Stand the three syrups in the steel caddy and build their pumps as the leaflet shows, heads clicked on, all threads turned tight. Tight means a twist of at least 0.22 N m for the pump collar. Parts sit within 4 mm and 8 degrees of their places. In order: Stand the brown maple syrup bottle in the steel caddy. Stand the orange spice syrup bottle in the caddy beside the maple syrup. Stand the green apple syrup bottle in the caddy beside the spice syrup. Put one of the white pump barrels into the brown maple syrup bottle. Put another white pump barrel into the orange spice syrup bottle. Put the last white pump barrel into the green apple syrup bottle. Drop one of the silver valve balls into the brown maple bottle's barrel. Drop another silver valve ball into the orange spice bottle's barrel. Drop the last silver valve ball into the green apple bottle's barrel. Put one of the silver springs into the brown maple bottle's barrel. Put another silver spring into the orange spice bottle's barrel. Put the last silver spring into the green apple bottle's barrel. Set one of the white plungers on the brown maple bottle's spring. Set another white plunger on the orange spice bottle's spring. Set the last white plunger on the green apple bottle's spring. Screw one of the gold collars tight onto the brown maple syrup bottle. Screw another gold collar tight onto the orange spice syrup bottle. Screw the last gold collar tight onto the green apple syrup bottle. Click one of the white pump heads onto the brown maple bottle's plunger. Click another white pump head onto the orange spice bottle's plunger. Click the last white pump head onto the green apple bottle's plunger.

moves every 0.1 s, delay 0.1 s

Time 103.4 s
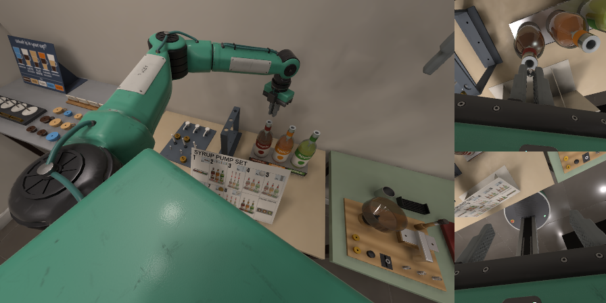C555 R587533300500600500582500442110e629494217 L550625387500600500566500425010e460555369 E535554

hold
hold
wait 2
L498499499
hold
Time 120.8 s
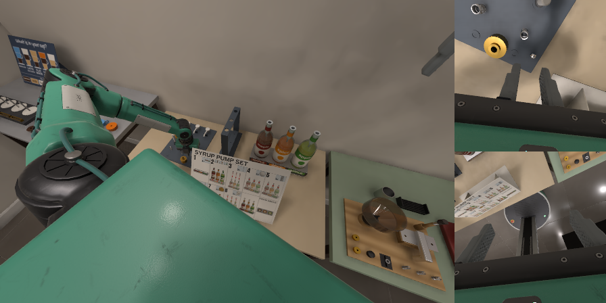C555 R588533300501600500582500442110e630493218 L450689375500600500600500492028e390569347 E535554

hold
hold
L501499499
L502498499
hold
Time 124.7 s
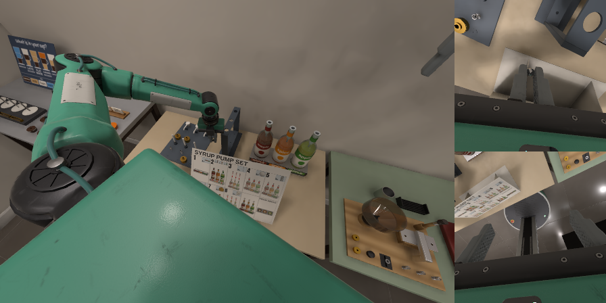C555 R588533300501600500582499442110e630493217 L489653374500600500600500492010e405562357 E535554

L556482497
L557482498e552497520
L556482498
L556482497
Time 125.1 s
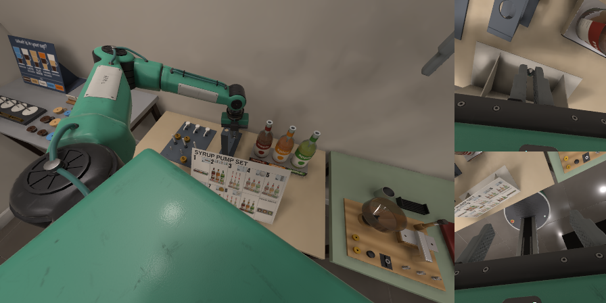C555 R588533300501600500582499442110e629493217 L513646374500600500600500492010e426561366 E535554

L556482497
L556482498
L556482497e556494505
Re500501502 L555482497
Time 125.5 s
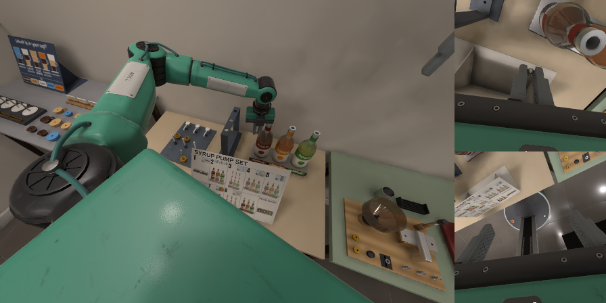C555 R587532300501600500582499442110e629493217 L538637373500600500600500492010e449558369 E535554

L555481498e555496498
L556481498e555500494
L555484497e555501492
L556482498e557497487
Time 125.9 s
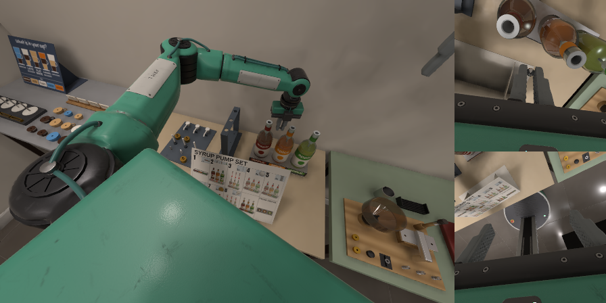C555 R587533300501600500582500442110e629493217 L563631373500600500600500492010e472557367 E535554

L555484498e556500484
L556481499e558496480
L551484498
L545484498
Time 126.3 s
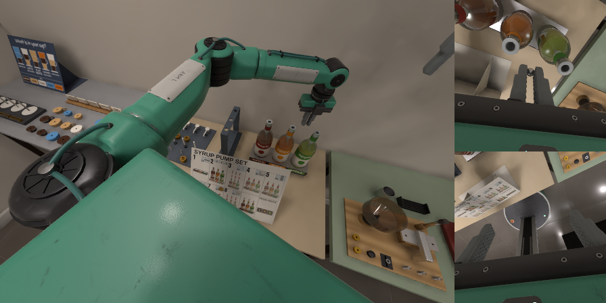C555 R587532300500600500582500442110e628493217 L587622373500600500600500492010e496555359 E535554

L534491498
L521498499
L509505501
L502510501
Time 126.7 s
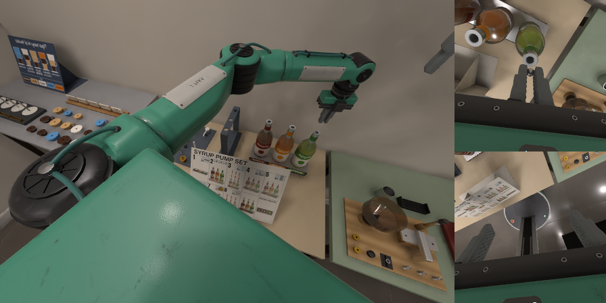C555 R587532300500600500582500442110e628493217 L598621372500600500600500492010e507557352 E535554

L499510500
hold
L498500500
hold
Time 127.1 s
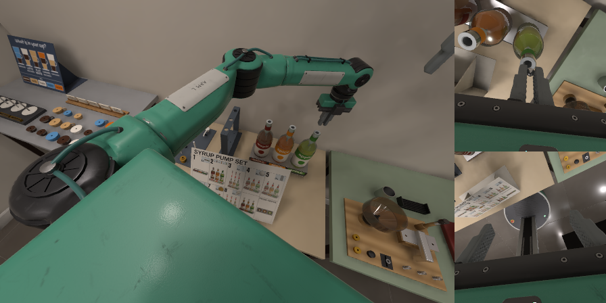C555 R587532300500600500582500442110e629493217 L598624373500600500600500492010e508558351 E535554

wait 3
L497499499
L496499499
L497499500
hold
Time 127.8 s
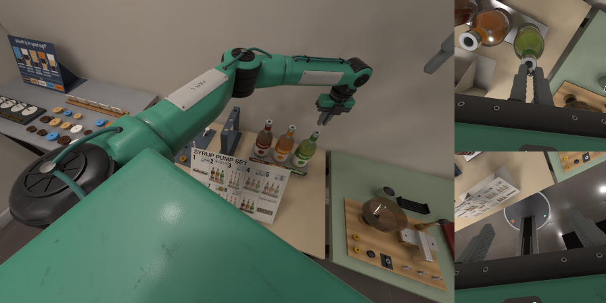C555 R587532300500600500582500442110e629493217 L598624373500600500600500492010e507558352 E535554

hold
L498503494
L498508491
L498514493e505506497
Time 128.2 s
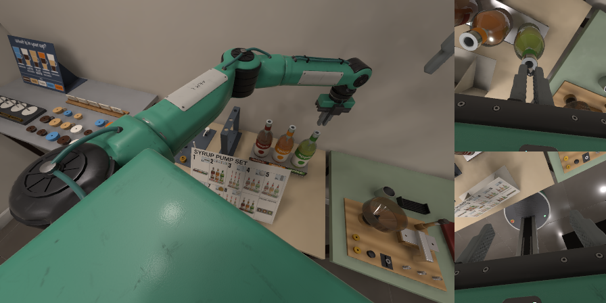C555 R587532300500600500582500442110e629493217 L598626371500600500600500492010e507559352 E535554

L498518497
L498516499
L498512500
L499506500
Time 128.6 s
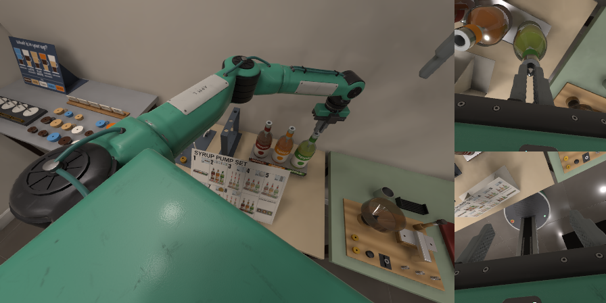C555 R587534300500600500582500442110e629494217 L598635370500600500600500492010e507564352 E535554

L499504499
L498502499
hold
hold
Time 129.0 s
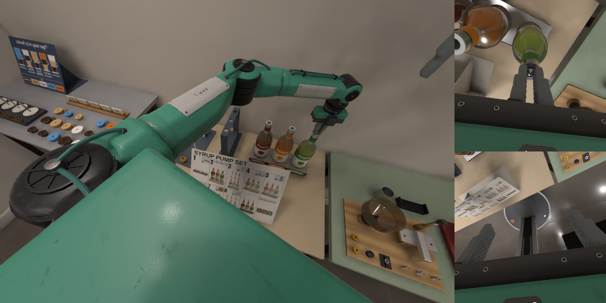C555 R587534300500600500582500442110e629493217 L598636370500600501600500492010e508564351 E535554

hold
L499500499499500500520
hold
hold
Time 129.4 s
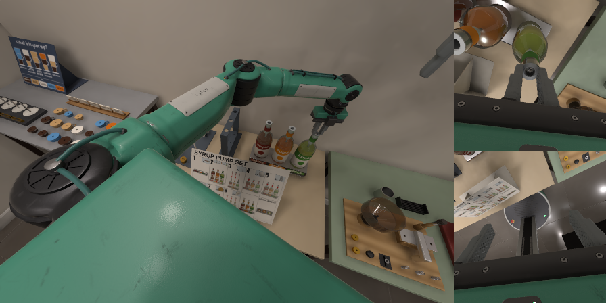C555 R587534300500600500582500442110e629494217 L598636370500600500600500492030e508565351 E535554

hold
L497497500
L497491500
L493487498
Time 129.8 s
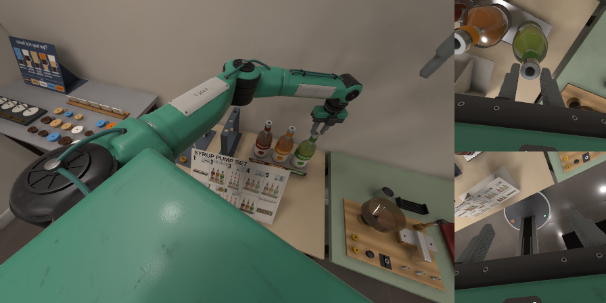C555 R587534300500600500582500442110e629494217 L597635370500600500600500492030e507564351 E535554

L484487495
L472493493
L459502490e463496521
L450510487e455499522
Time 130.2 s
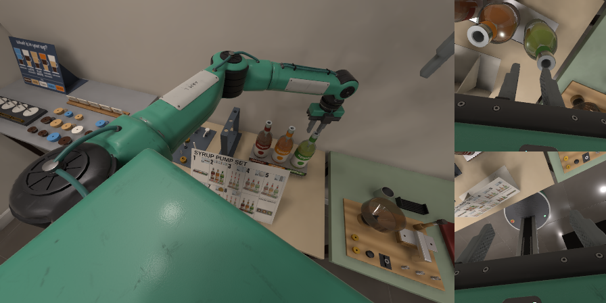C555 R587533300500600500582500442110e629493217 L586632367500600500600500492030e495561359 E535554

L446512486e454501519
Re501501503 L444512486e452502516
L442513487e450502514
L442515489
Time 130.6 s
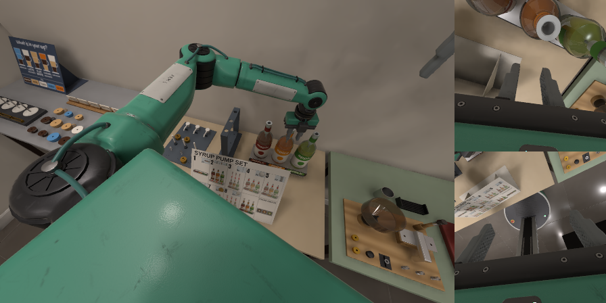C555 R587533300500600500582500442110e629493217 L563638361501600500600499492030e473560367 E535554

L443512493
L441514496500500501500
L442514499
L443515502e449501499
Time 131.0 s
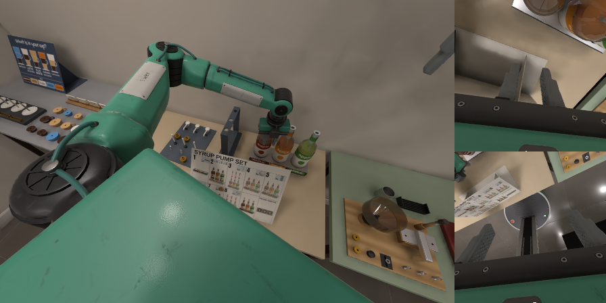C555 R587532300500600500582500442110e629493217 L538643360501600501600499492030e450562369 E535554

L443515505e451499496
L444514508
L444514511
L445514515
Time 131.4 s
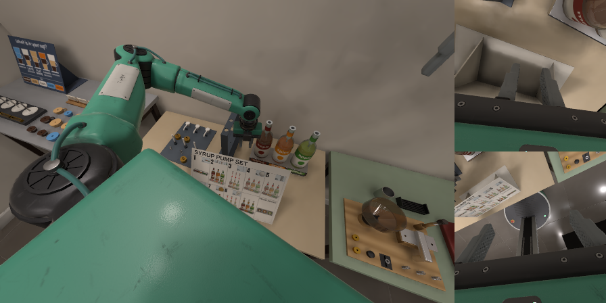C555 R588533300500600500582500442110e629494217 L513651363500600500600500492030e427563366 E535554

L446513517
L446514518e458499484
L447513518e461497483
L448513519e462499481
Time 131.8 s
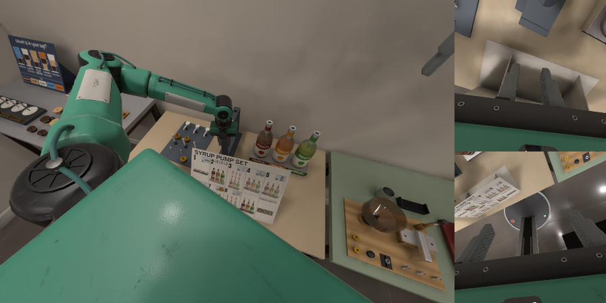C555 R588533300500600500582500442110e630494217 L490657371500600500600500491030e407562358 E535554

L448513518e466498481
L447513518
L447513519
L448513518
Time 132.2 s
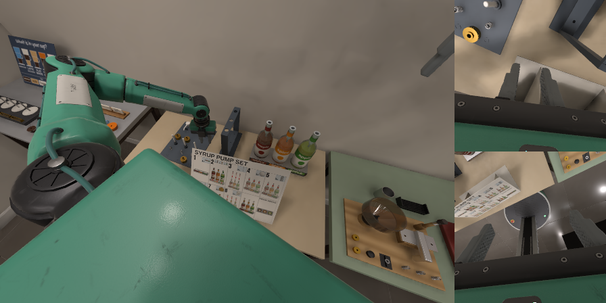C555 R588533300501600500582500442110e630494218 L466663380500600499600500491030e392562349 E535554

L448513518
L448513518501500500500
L447513518
L447513518
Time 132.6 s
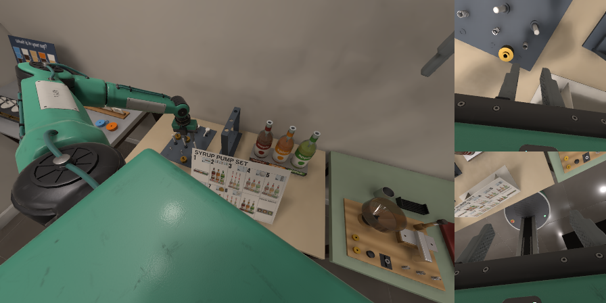C555 R588533300501600500582500442110e630494218 L443670388500600500600500491030e383562341 E535554

L448513518
L448514518
L449516518
L457522515
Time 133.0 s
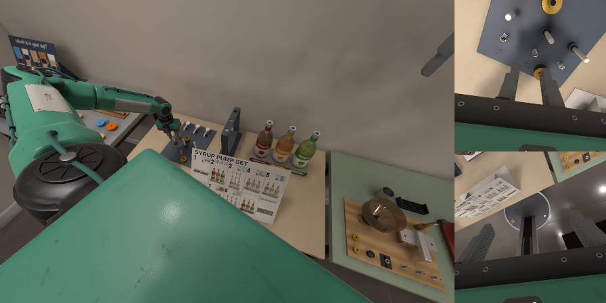C555 R588533300501600500582500442110e630494218 L420677396500600499600500491030e379562338 E535554

L470529510501499500500e512507512
L484528505
L494520502
L499512498
